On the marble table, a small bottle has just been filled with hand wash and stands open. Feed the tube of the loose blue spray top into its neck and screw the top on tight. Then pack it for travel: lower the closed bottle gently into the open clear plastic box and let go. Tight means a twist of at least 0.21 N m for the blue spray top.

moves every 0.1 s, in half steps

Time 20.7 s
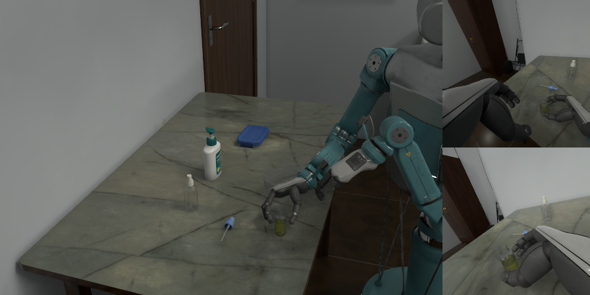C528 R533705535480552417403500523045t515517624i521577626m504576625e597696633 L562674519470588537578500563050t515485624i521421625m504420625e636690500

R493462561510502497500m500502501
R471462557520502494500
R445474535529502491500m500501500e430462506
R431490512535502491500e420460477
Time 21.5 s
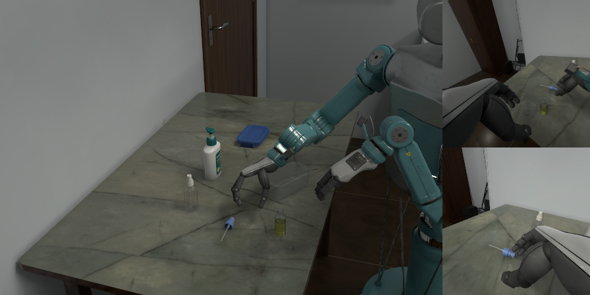C528 R510700546486584447403500526046t515516624i521577626m504578625e574682629 L562674519470588537578500563050t515485624i521421625m504420625e636690500

R440498499531504491500
R452498500527504492500
R466498499524502494500
R474498498520502496500
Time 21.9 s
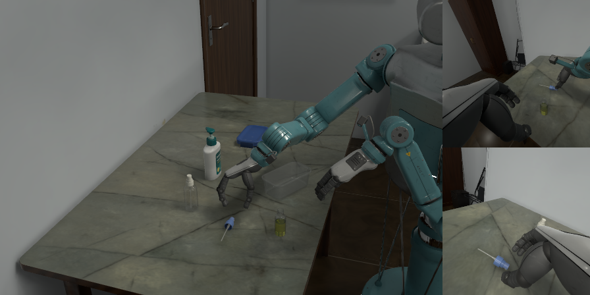C528 R501700546490593465404500528046t515516624i521577626m504578625e566674619 L562674519470588537578500563050t515485624i521421625m504420625e636690500

R486498499512502497500
hold
hold
hold
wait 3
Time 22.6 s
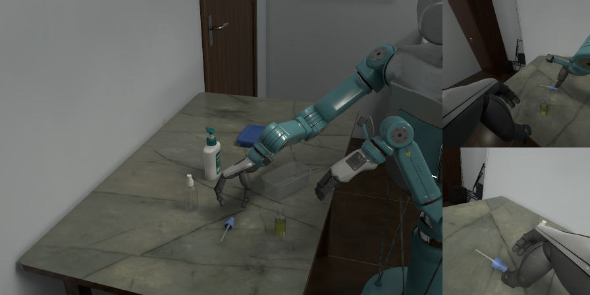C528 R500700546491594468404500529046t515516624i521577626m504578625e565672616 L562674519470588537578500563050t515485624i521421625m504420625e636690500

R493526485500504500500t500505500i500495500m500495500
R487550471500508500500
R489552469t500501500i500498500m501500500e505500465
R492540477500504502500t500505499i500496499m500499500
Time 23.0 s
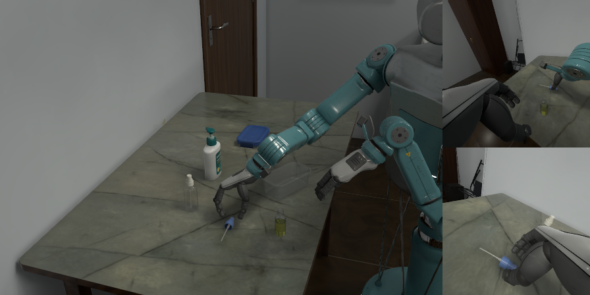C528 R498708542490594468405501532038t515520624i521573626m504574625e566673611 L562674519470588537578500563050t515485624i521421625m504420625e636690500

R494530482t500501500i500499500
R497522486t500503500i500497500
R497512494t501508499i500495499m500497499
Rt500500501i500501500m500499500
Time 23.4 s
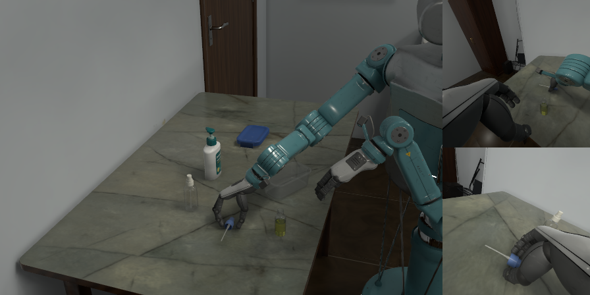C528 R497712539489594469406500533032t515524624i521569625m504572625e567673607 L562674519470588537578500563050t515485624i521421625m504420625e636690500

Rt500498500
R500500500
Rt500498500
Ri500501500
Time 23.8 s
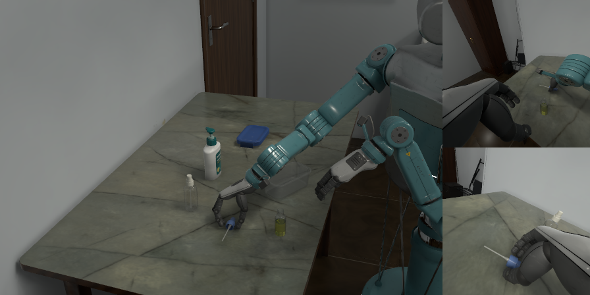C528 R497712539489594469406500533035t515522624i521572626m504572625e567673607 L562674519470588537578500563050t515485624i521421625m504420625e636690500

hold
Rt500505500i500495500m500496500
hold
Rt500505500i500494500m500495500
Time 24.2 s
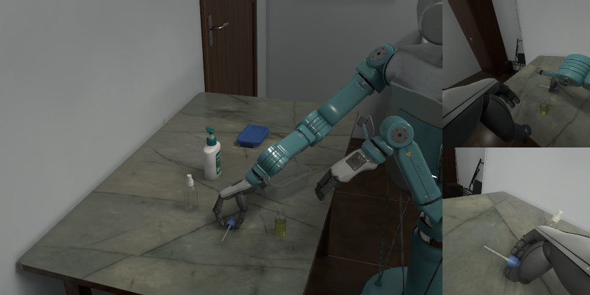C528 R497712539489594469406500533027t515526624i521568626m504569625e567673607 L562674519470588537578500563050t515485624i521421625m504420625e636690500

Rt500504500i500494500m500496500
Rt500504500i500494500m500496500
Rt500504500i500494500m500496500
Rt500499500i500499499m500496500
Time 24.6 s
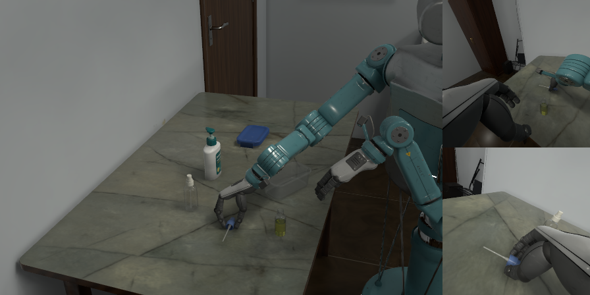C528 R497712539489594468406500533021t515528625i521563626m504564625e567673607 L562674519470588537578500563050t515485624i521421625m504420625e636690500

Ri500500499m500495500
Rt500505499i500495499m500500499
Rt501512497i500492498m500500499
Rt501516496i499490498m500499499
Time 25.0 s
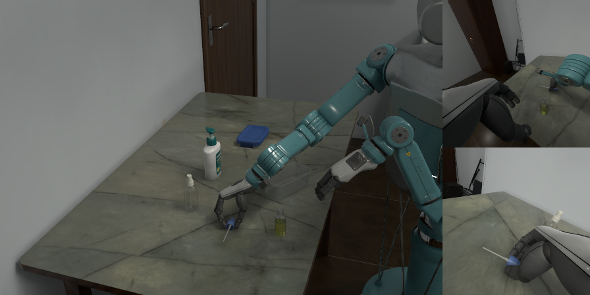C528 R497712539489594468406500533019t515528624i522562626m504563625e567673607 L562674519470588537578500563050t515485624i521421625m504420625e636690500

Rt501514496
R500488500m500497499 L499502492504504504500e511504485
R502460500502498500500t501512497i500490497 L496508478515514511500e534508453
R508428495504494498500 L493514466524520516500e556508429
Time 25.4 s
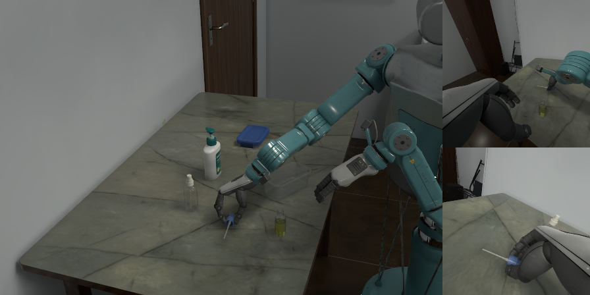C528 R497707539489594469405499532018t515529624i521562626m504564625e566672608 L561675517468584545581500558050t515485624i521421625m504420625e639691495

R521408490510486495500 L490516461526524518500e563502420
R531406487516478495500 L485518463528524518500e558500433
R537416485522474496500 L477520464529522515500e546500458
R537432483524472496500 L465526467529522513500e524500482
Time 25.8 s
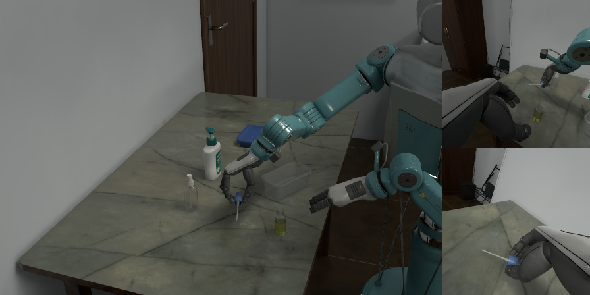C528 R504688537496598480401499517018t514529624i522562626m504564625e561665606 L557678510469569566590499543050t515485624i521421625m504420625e650691482

R534448481524470496500 L447532471529524513500
R528464481526470498500 L436544480529522513500
R522474482526470500500t503512497 L431556494529522511500
R520480482524470500500 L437566514529522509500e459490516
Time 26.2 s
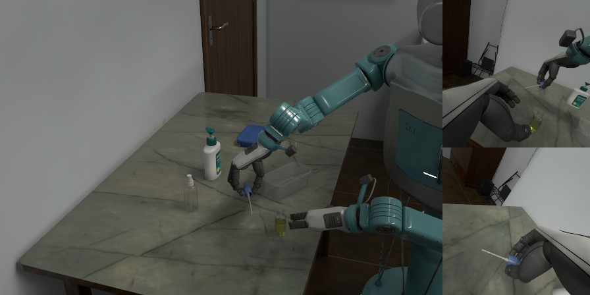C528 R510681534499600498400499494018t515529624i522562626m504564625e559658602 L544688507477550583596500527050t515485624i521421625m504420625e647690482

R518486480522470502500 L444572527529522507500e456482506
R516492480522470502500 L454570528525518506500e456480504
R517496482524470504500 L466556525518512504500e459484514
R517496482523470506500 L478540522512510503500
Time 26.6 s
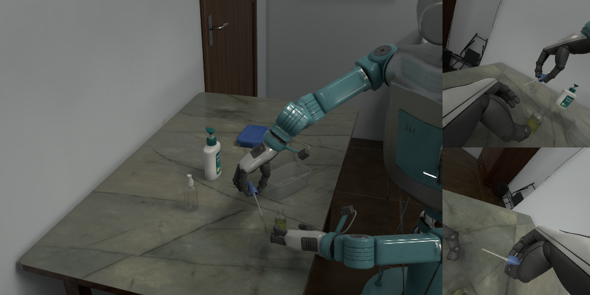C528 R513679530495599515404500473018t515529624i522562626m504563625e558654598 L536700513486535593599500515050t515485624i521421625m504420625e638686484

R517498482523472508500 L485528517508508501500
R517498482523472508500i499489496 L489518511506504499500
R517500482521470510500
R517498482521470510500
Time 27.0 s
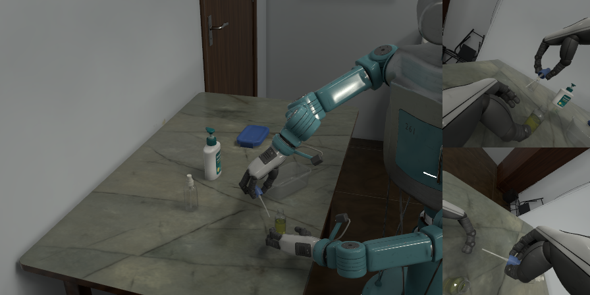C528 R516679527484595528412499453018t515529624i522561626m504563625e558652595 L534703515488531594599500513050t515485624i521421625m504420625e633685487

R517498484521470512500
R518498482519470512500
R519500484517470515500
R519500484518472517500
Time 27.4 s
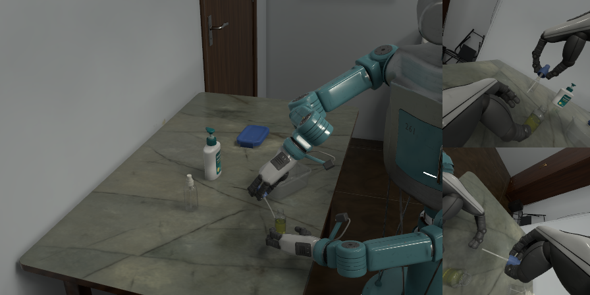C528 R519678524470589536423499436018t515529624i522561626m504563625e558651594 L534703515488531594599500513050t515485624i521421625m504420625e634685487

R517500486518472517500e496492502
R517500486518470517500
R517500488516470517500
R519500490514470519500
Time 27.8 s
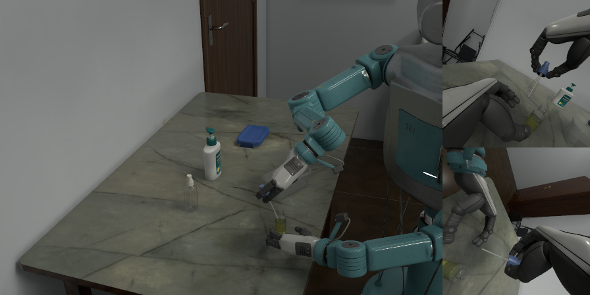C528 R523678521449577537441499420018t515529624i522561626m504563625e558650594 L534703515488531594599499513050t515485624i521421625m504420625e634685487

R520500494514470519500
R520500498512472521500
R518498502510472521500
R521498508510470521500
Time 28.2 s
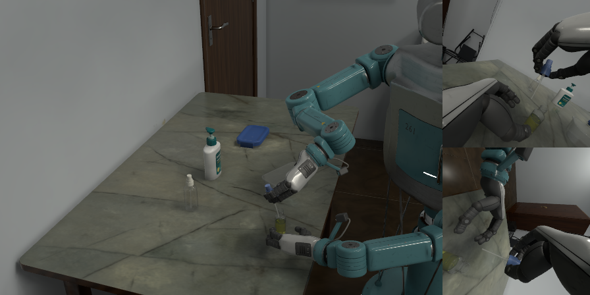C528 R526677521430565530459499409018t515529624i522561626m504563625e556650599 L534703515488531594599499513050t515485624i521421625m504420625e634685487

R519498514510470521500
R520498518508472521500
R520498522506472524500e486494547
R520498526506470524500
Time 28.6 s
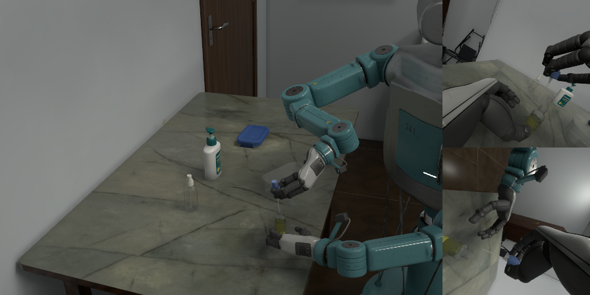C528 R530676524415550517480499402018t515529624i522561626m504563625e554650608 L534703515488531594599500513050t515485624i521421625m504420625e634685487

R519496530504470524500
R519496532502474520500
R517498529501480516500
R512498519501486512500
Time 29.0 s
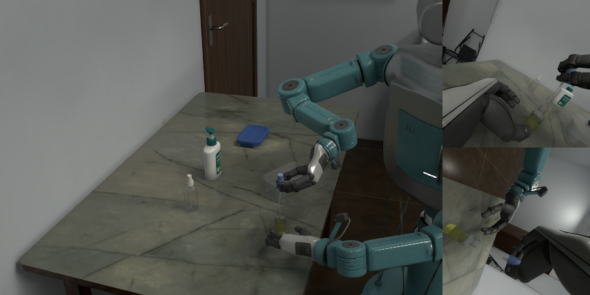C528 R533675530407538502498499400018t515529624i522561626m504563625e552650620 L534703515488531594599500513050t515485624i521421625m504420625e634685487

hold
R500500502
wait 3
R500500500
hold
hold
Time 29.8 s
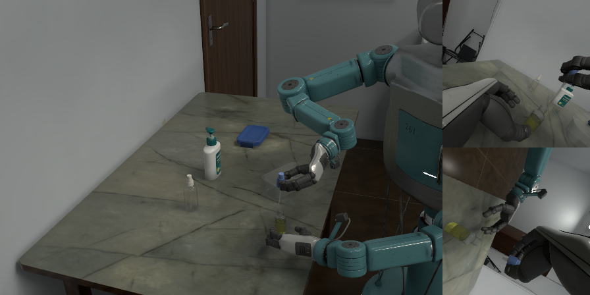C528 R534675531407536500499499400018t515529624i522561626m504563625e552649622 L534703515488531594599499513050t515485624i521421625m504420625e634685487

R500504502492498497500 L497506514t500496500i500504500m500504500
R502508502485498493500 L495510529i500502500m500501500
R502516504485500493500t503512497 L493514539t500498500m500501500
R502524502492500497500 L493514539t500499500i500501500
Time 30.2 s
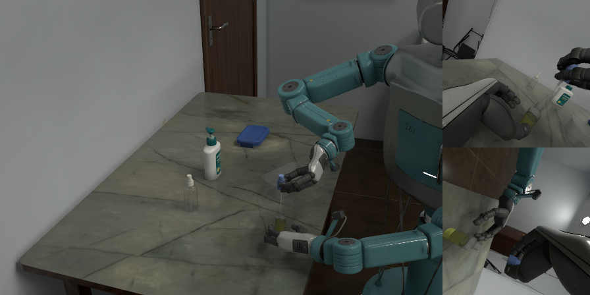C528 R534677531408540496500491400018t516529624i522561626m504563625e553652624 L533705521488531594599499513045t515482624i521423625m504422625e633686489

R500536500 L495512535t501495500i500504500m500502500
R498546498e508518499 L497510528t500500501i500501500m500500501
R500552498e508520497 L498508524t500496500i500503500m500502500
R498552498e510522497 L498506520t500502500i500499500
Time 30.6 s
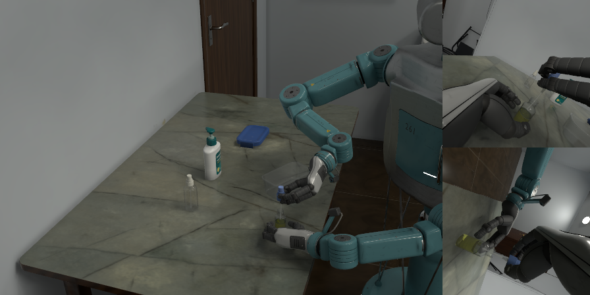C528 R534687531408540496500490400018t516529624i522561626m504563625e555656624 L532707527488531594599499513040t515480624i521426625m504424625e633687493

R498546498 L497506514
R500534498 L497504510t500502500
R502518500 L499502506
R500506500
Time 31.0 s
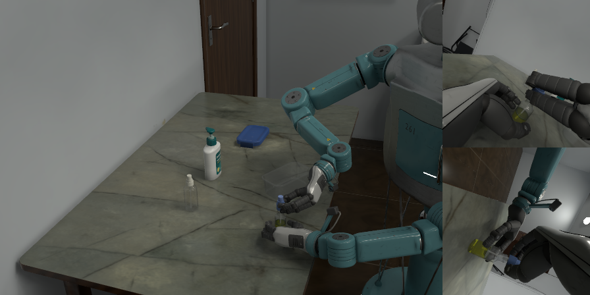C528 R534693530408540496500490400018t516529624i522561626m504563625e556660624 L532708529488531594599499513042t515482624i521425625m504424625e632687494

hold
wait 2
R500502500m501499500
R500506500
R500510500
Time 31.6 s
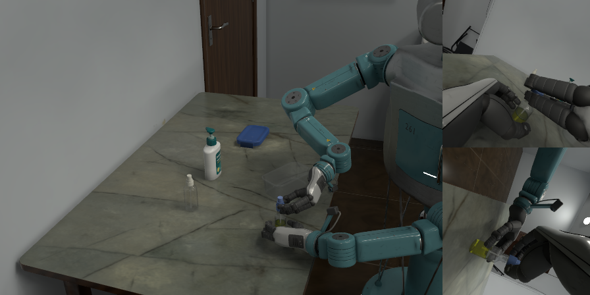C528 R533694530408540496500490400018t516529624i522561626m505563625e557660624 L532708529488531594599499513042t515482624i521425625m504424625e632687494

R500512500
R500512500
R500510500
R500510500
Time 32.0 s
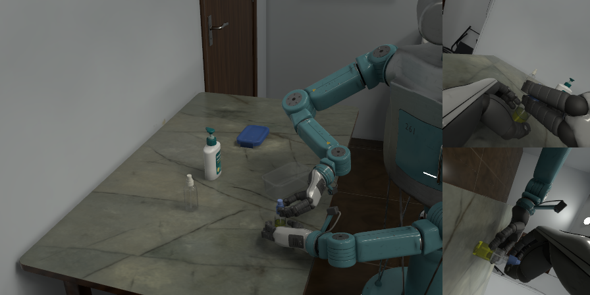C528 R533696530408540496500490400018t516529624i522561626m505563625e557661624 L532708529488531594599499513042t515482624i521425625m504424625e632687494

R500510500
R500510500
R500500500
hold
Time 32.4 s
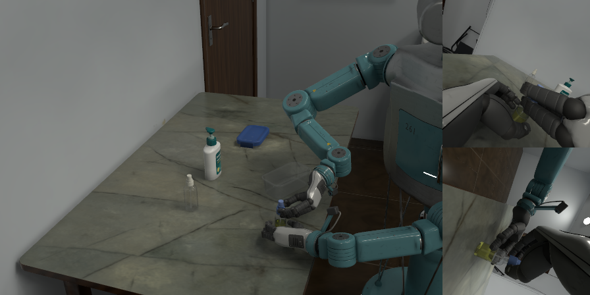C528 R534696530408540496500490400018t515529624i522561626m505564625e558662624 L532708529488531594599499513042t515482624i521425625m504424625e632687494

hold
hold
hold
hold
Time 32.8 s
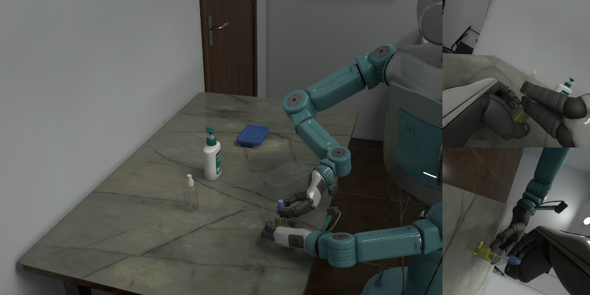C528 R534696530408540496500490400018t515529624i522561626m505564625e557662624 L532708529488531594599499513042t515482624i521425625m504424625e632687494

Rt502508499i499493498 Lt500496500i500504500m500503500
R498500502500498500500t500502500i500498500m500499500 L502498498t500491500i500509500m500509500
Rt500499500i500501500m500501500 Lt500488500i500512500m500511500
R500500500500496498500i500501500m500502500 L500500500t500496500i500505500m500505500
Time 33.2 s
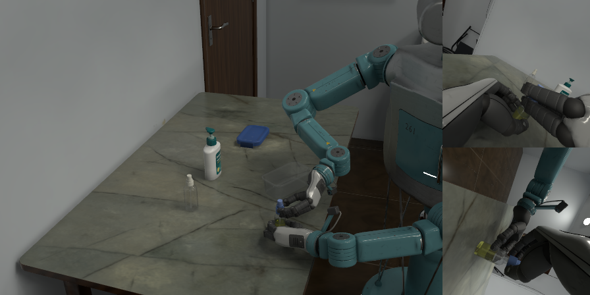C528 R533696530408540495501490400021t515527625i522562626m505564625e557662625 L532708528488531594599499513027t515474625i521433626m504433625e633687494

R498498500501492486500t500498500i500502500m500503500 Lt501494499i500504499m500500499
R496496500502488476500t501498500i500503500m500503500 Lt502484495i499509496m500502498
R496494502503484470500t501494500i500509500m500506500 Lt502475492i499515495m500505498
R496494500505484467500t500494500m500506500 Lt502477492
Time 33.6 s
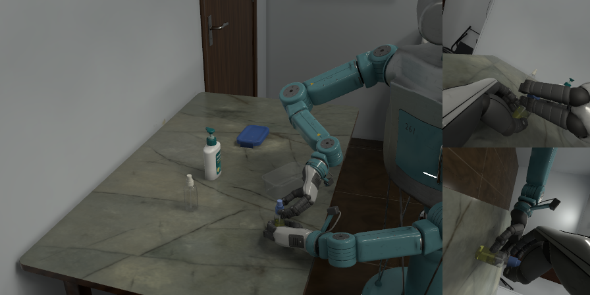C528 R533696530416553489508491401028t515524625i522567626m505568625e555657629 L532708529488531594599499513024t515472624i521433625m504433624e632687494

R494494501507484467500t500497500 Lt502477492i500518495m500508498
R494496501507486467500m499502500
R496496502507486467500
R496496502509486467500 Lt503477492
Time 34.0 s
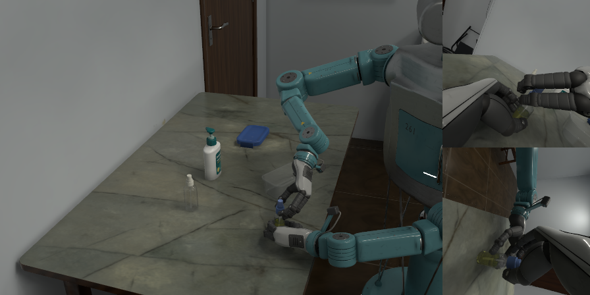C528 R533696530434574483518494402036t515521625i522572626m504572625e552647632 L532708529488531594599499513023t515472624i522434625m504434625e632687494

R494496501509486469500e484434495
R494496499509486467500
R496496500511486467500
R496496500513486467500
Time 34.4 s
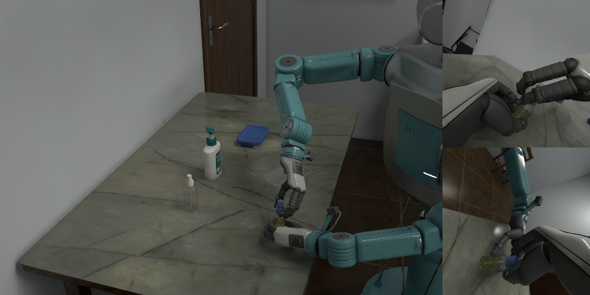C528 R533696531455588484527496404036t515521625i522572626m504573625e549633630 L532708529488531594599499513023t515472624i522434625m504434624e632687494

R494498499513488469500e496456472
R492496499511488469500
R494498499513486469500
R496498496513486469500
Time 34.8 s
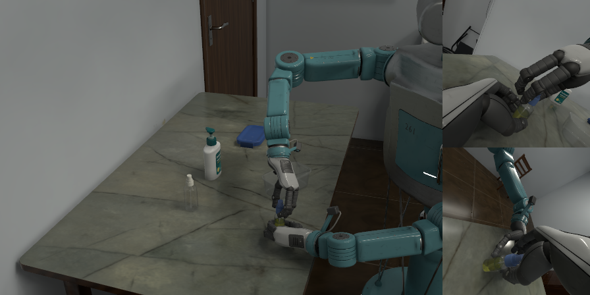C528 R531695530476597489535498406036t515521625i522572626m504573625e548628624 L532708529488531594599499513023t515472624i522434625m504434624e632687494

R498500496515486469500
R498498498515486471500
R498498498514488475500
R498500498510488481500
